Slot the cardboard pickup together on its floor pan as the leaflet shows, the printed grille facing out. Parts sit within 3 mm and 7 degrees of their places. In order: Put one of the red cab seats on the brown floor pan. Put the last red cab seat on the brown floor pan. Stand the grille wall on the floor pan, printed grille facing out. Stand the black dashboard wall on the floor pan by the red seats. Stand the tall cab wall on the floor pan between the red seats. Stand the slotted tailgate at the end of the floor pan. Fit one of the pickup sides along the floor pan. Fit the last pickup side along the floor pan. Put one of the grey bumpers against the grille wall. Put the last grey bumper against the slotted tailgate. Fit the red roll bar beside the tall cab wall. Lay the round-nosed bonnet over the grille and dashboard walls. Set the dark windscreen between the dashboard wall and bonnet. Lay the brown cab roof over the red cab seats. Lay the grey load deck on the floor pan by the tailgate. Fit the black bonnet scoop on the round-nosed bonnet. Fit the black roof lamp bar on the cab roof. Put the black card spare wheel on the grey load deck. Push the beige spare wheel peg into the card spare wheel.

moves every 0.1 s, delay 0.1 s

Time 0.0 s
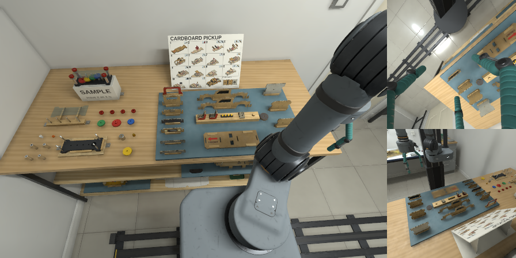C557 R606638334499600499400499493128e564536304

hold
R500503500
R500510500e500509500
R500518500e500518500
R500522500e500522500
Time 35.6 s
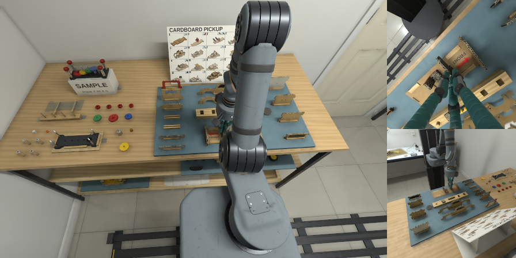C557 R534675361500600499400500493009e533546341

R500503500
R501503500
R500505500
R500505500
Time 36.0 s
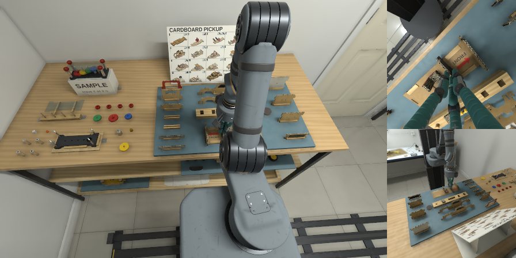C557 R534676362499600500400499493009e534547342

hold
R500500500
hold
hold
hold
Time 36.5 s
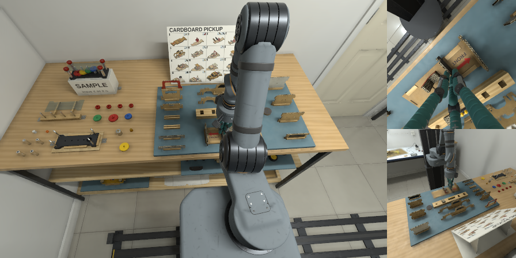C557 R534677362499600500400499493009e534547342

hold
hold
R500500500500500500511
hold
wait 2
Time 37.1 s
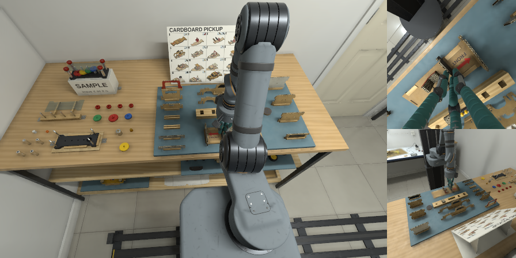C557 R534677362499600500400499493020e533547342

hold
hold
hold
hold
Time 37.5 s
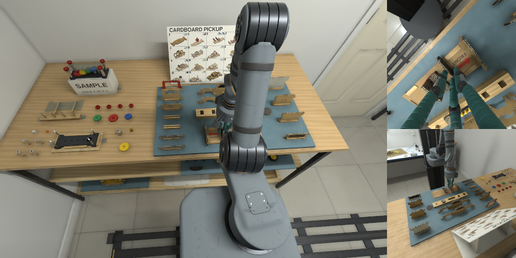C557 R534677362499600500400499493020e534547342

hold
hold
R500496500
R500492500
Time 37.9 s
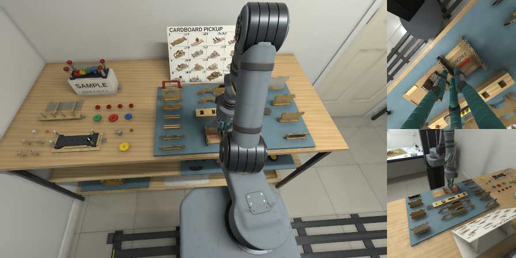C557 R534677361499600500400499493020e533547342

R500489500
R498486501500499500508
R490485509500493500500
R480485519500486499500
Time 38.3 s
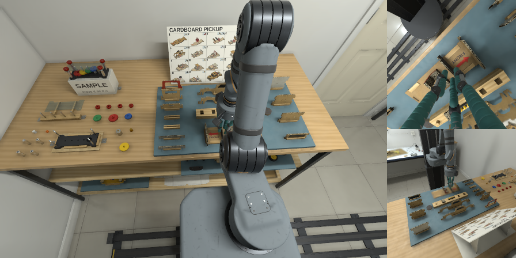C557 R533671362499600500400499491022e532544337

R470487527500479499500
R463488532501475499500
R461489535501474499500
R462491535501473499500
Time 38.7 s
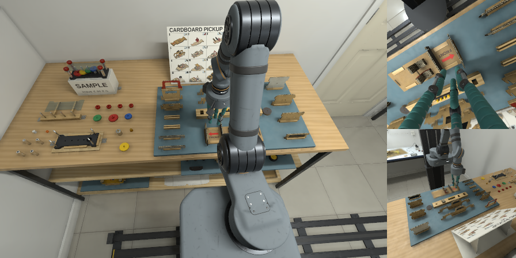C557 R520665375501600501409501459028e523546339

R462492535501473500500
R461492535502473500500
R461492535502473500500
R461493535502473500500
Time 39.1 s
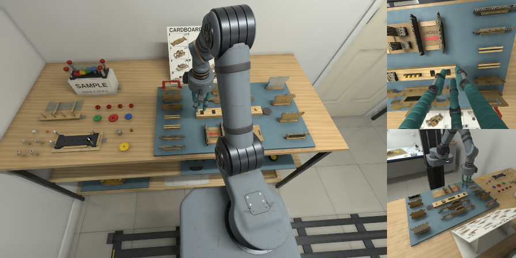C557 R503662390502600502433503426028e514552345

R462494535502473500500
R462495536502473500500
R461495536502473500500
R461496536502473500500
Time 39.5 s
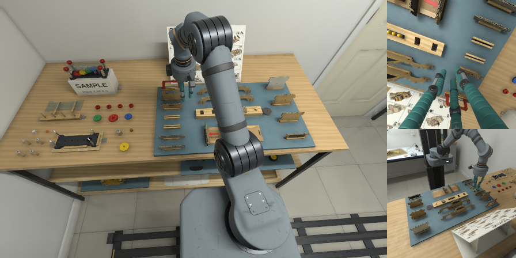C557 R486659405502600503469504405028e505564354

R465498532503476500500
R471501528503480500500
R480504520502486500500
R488508513501492500500
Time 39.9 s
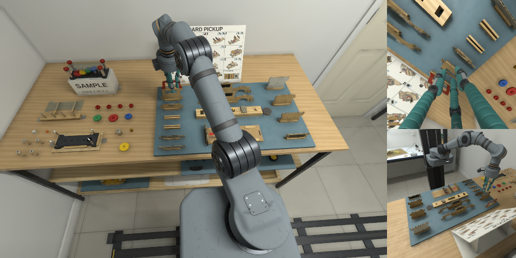C557 R472659418501600505502505400028e496582361

R495507508501496500500
hold
R500499502501500501500
hold
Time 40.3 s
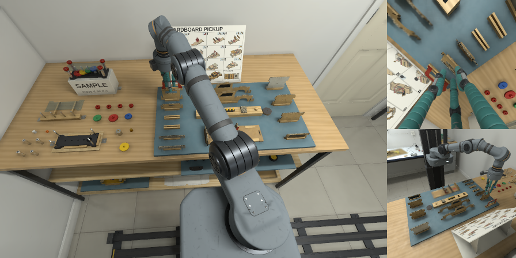C557 R470662420501600506507506400028e495586363

hold
hold
hold
R500507500
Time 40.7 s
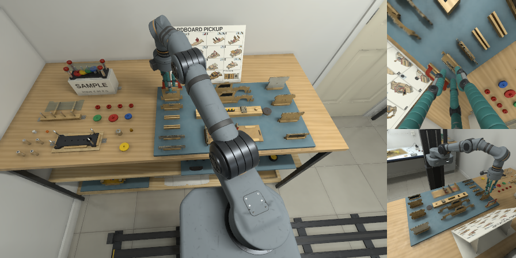C557 R470661420500600506507506400028e496586363

R500514500501501500500
R501516498
R501513495
R500507496
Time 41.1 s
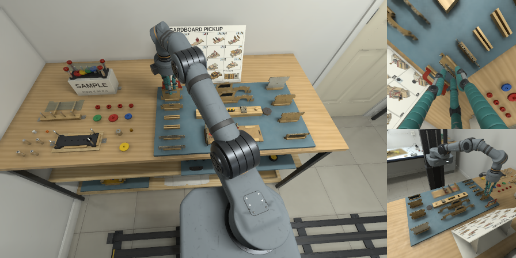C557 R470668419500600507506507400028e496584362

hold
hold
R501500500500500500479
R501500500
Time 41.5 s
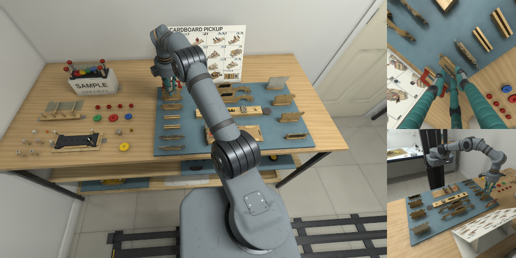C557 R470668419500600507506507400028e496583362

hold
hold
hold
hold
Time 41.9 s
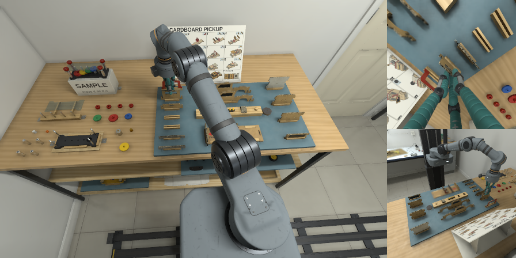C557 R470668419500600507506507400010e496583362

hold
hold
R500496500
R500491500
R500486499
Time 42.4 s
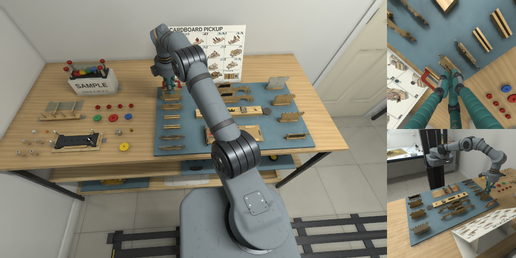C557 R470666419500600507506507400009e496582361

R502483498500501500500
R511483492499506500500
R524485484499512501500e514463488
R536487477499518501500
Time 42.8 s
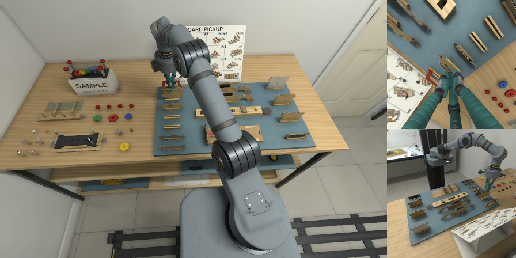C557 R475659415500600507497507400009e500573358

R542488471499523501500
R546490469498524501500
R548491469497525500500
R547492469497525500500
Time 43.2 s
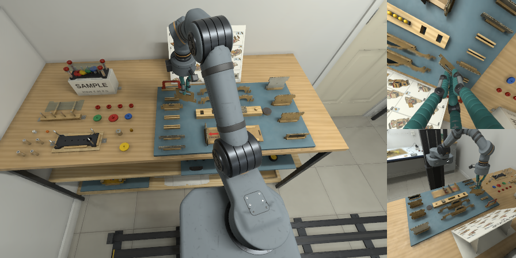C557 R495654403500600506462506408009e512555348

R547492469498524500500
R547493469498524500500
R547494469497525500500
R548494469497525501500
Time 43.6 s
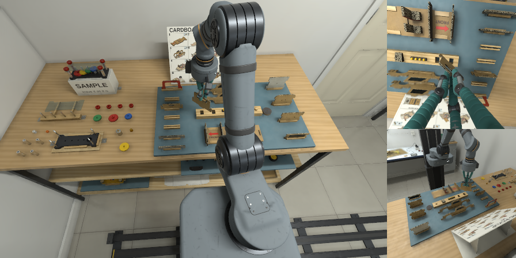C557 R515651389501600504431504428009e524545338

R547495470497524501500
R547495470497524500500
R547496470497524500500
R548497470498524500500
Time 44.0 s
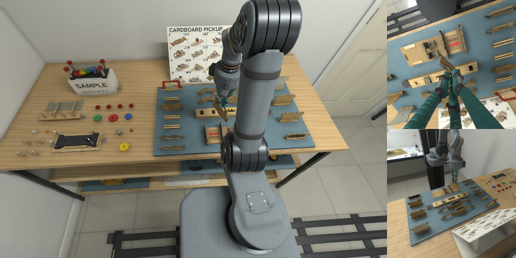C557 R536649376500600502409501458009e534540327

R547498470498524500500
R543501473498522500500
R535507478498518500500
R520517487498511500500
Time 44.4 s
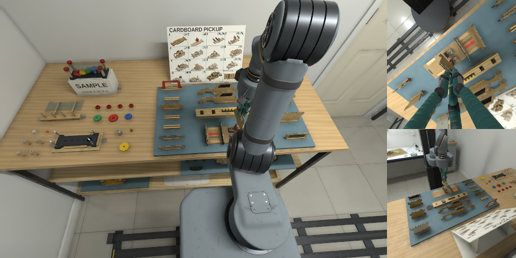C557 R554649364499600500401499490009e543538321

R507526496
R500529500499500499500
R499525500
R500518500
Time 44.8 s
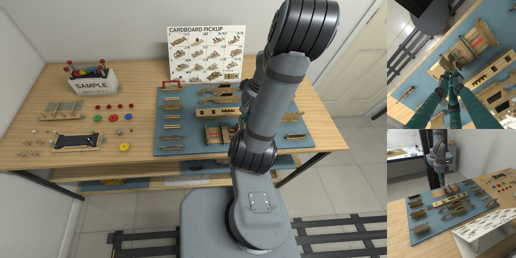C557 R556661363500600499400500493009e546541329

R501511500
R500506500
hold
hold
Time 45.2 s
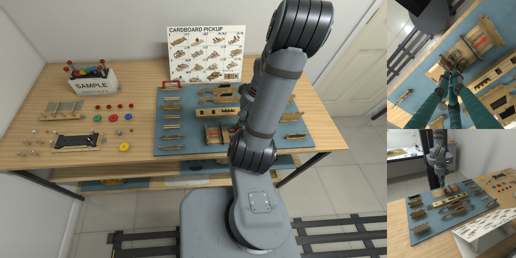C557 R556664363500600499400500493009e546542332

hold
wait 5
R501501500
R501503500
R501504500
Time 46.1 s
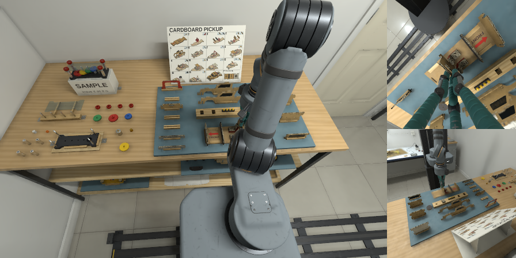C557 R556665363500600499400500493009e546542332

R501504500
R500504500
R500504500
R500504500
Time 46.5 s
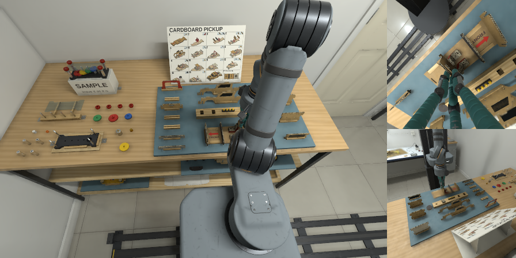C557 R556666363500600499400500493009e547543334

R500505500
R500504500
hold
R500500500
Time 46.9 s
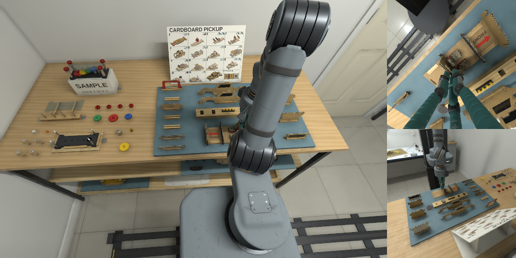C557 R556668363500600499400500493009e547543335

hold
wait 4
R500500500500500500511
hold
hold
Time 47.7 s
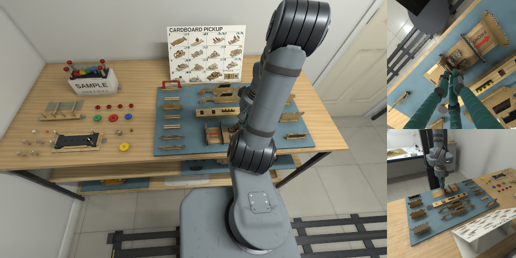C557 R556668363500600499400500493016e547543335

hold
hold
hold
R500494499
R500488499
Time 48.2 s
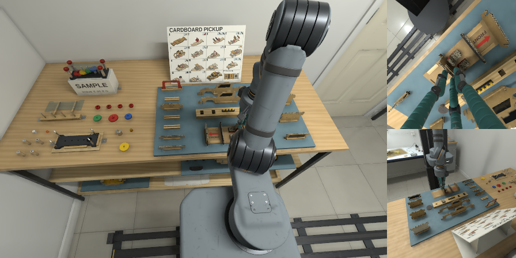C557 R556667363500600499400500493020e547543334

R500483500
R497482502500498500508
R483485509500491500500
R467490517500483500500
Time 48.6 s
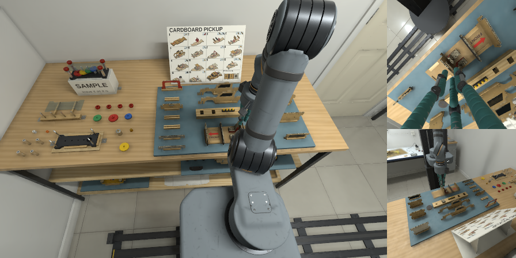C557 R553660365500600499401500487024e543540329

R456496522500477500500
R451500524500475500500
R450502524500474500500
R450503524500473501500
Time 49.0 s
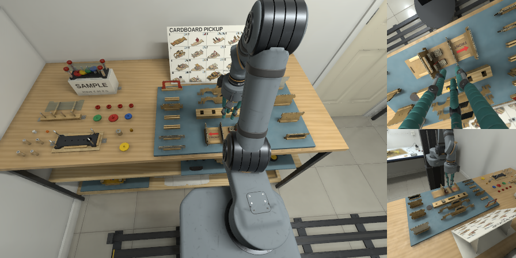C557 R533659375501600499412500452028e533543334

R450504524500473501500
R450504524501474501500
R450505524501474501500
R449505524501474500500
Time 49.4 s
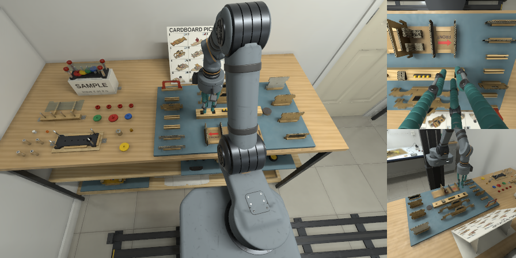C557 R511661385501600499439499421028e521549343

R450506524501474500500
R450507524500473501500
R451508524500474501500
R452509524501474501500
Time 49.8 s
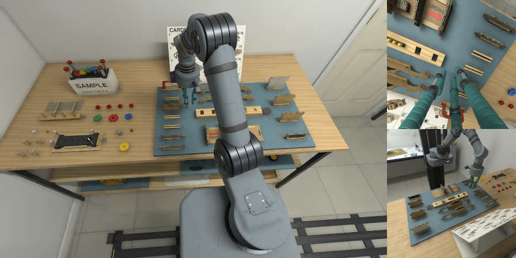C557 R489664396501600498475499403028e507559351

R455510522501476501500
R462511519501480501500
R475512513501487501500
R488512508501493501500
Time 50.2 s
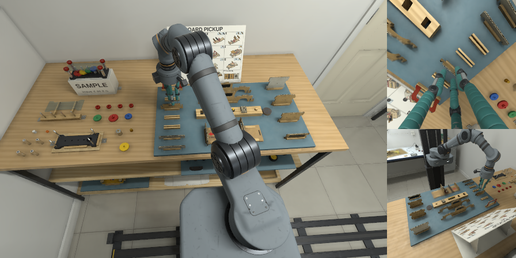C557 R473669403502600498505498400028e497572356

R496507504
hold
hold
hold
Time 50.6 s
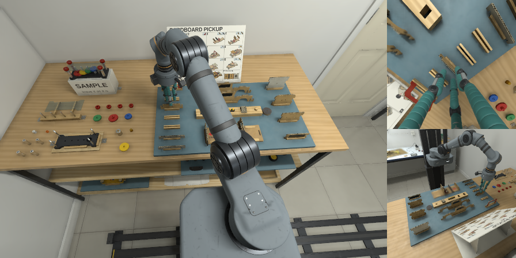C557 R471670404501600499507499400028e496574357

R500500500
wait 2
R501506500
R501513500501500500500
R500515499
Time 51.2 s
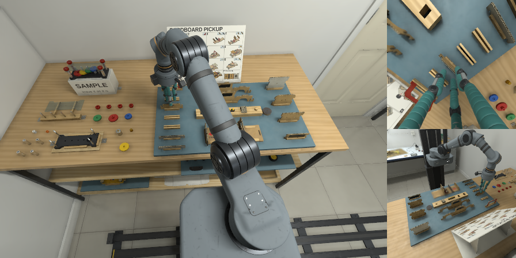C557 R471672404501600499507499400028e496575358

R500512498
R500507498
hold
hold
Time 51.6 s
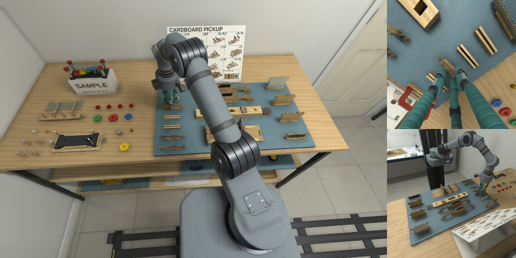C557 R471677404501600500507500400028e496575358

R500500501500500500480
hold
hold
hold
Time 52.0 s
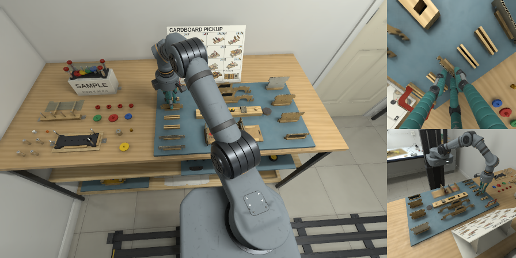C557 R471677404501600500507500400017e496576358

hold
hold
hold
R500500500500500500497
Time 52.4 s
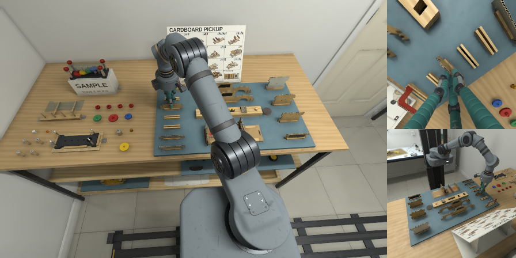C557 R471677404501600500507500400009e496576358

hold
hold
hold
hold
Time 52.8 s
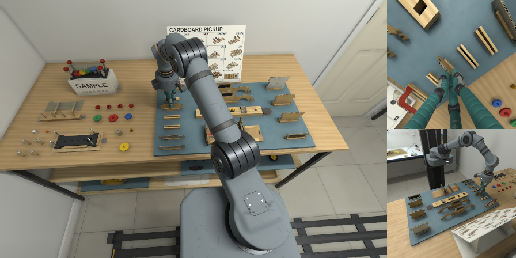C557 R471677404501600500507500400009e496576358

hold
hold
hold
hold
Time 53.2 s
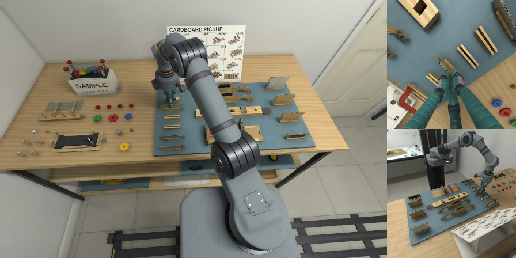C557 R471677404501600500507500400009e496576358

R500495500
R500490500
R500486500
R502484499500501500500
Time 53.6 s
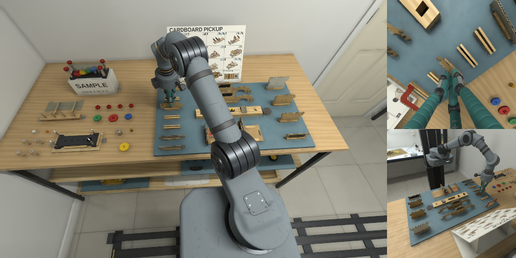C557 R471673404501600500507500400009e496574357

R514482495500506500500
R528481489499512500500
R542479485499517500500
R550480482500521500500
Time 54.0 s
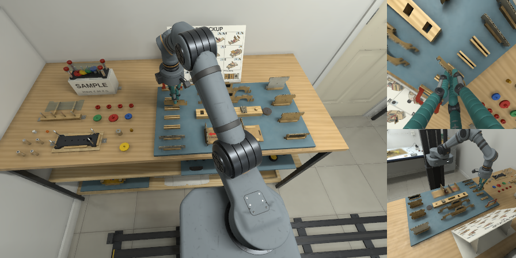C557 R482665400500600500491500400009e504563353

R554482481500522500500
R556483480499523500500
R557485480499523499500
R557486480499523499500
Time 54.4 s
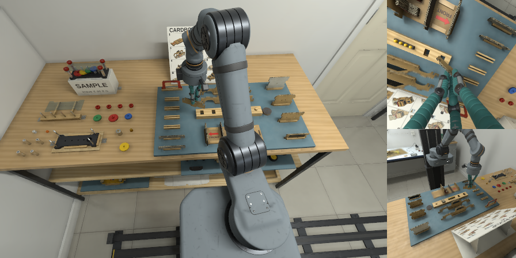C557 R506657391500600501458501409009e520550344

R557488480499524500500
R558490480499524500500
R558492480498523499500e526489483
R558494480498523499500
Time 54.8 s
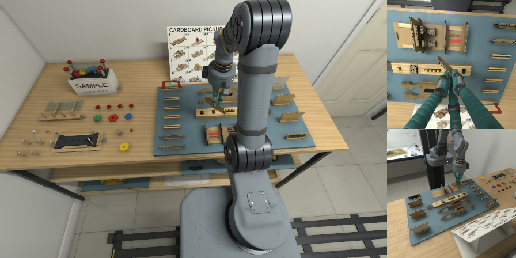C557 R531652382500600500428500430009e534543335

R557496479499524499500
R559499479499524499500
R559504480499524500500
R557509481499523500500
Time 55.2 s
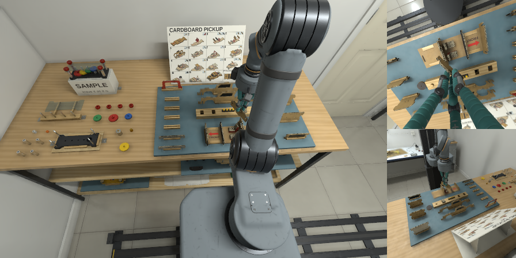C557 R557652373499600500408499461009e547540329

R554518481500522499500
R550526482500520499500
R537534487499515499500
R523537492499509499500
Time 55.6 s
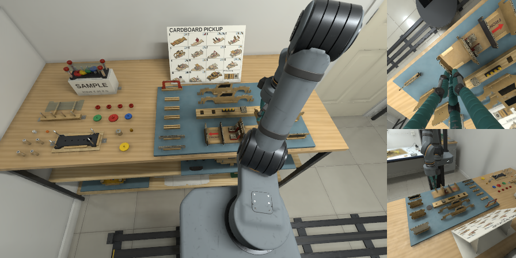C557 R578663366499600499401499489009e560544333

R510531497500504499500
R503520499
R500510500
hold
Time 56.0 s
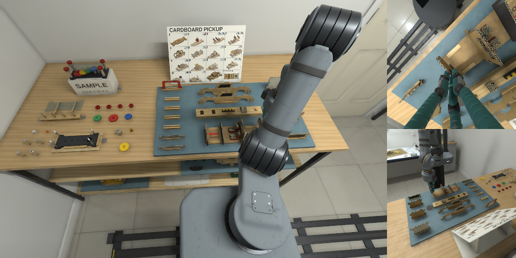C557 R581673365500600499400500492009e566548339

hold
hold
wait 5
R500501500
R500503500500501500500
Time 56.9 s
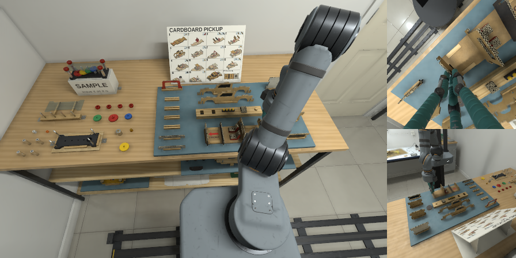C557 R580673365500600499400500492009e565548339

R500504500
R500504500
R500504500
R499504499
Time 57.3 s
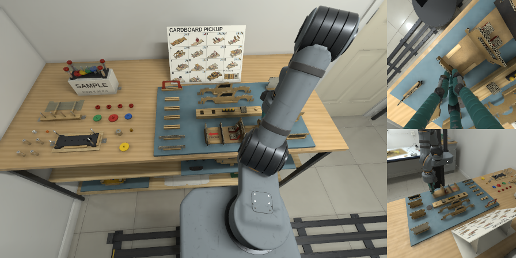C557 R580675365500600499400500493009e566549340

R500504499
R500500500
hold
hold
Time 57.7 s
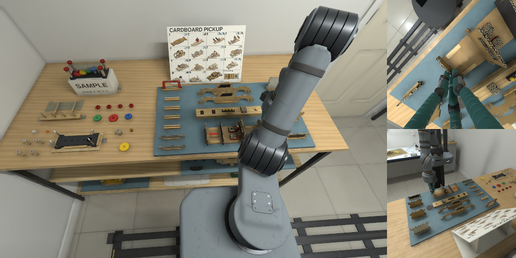C557 R580675365500600499400500493009e566549340

hold
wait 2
R500498500
R500496500
hold
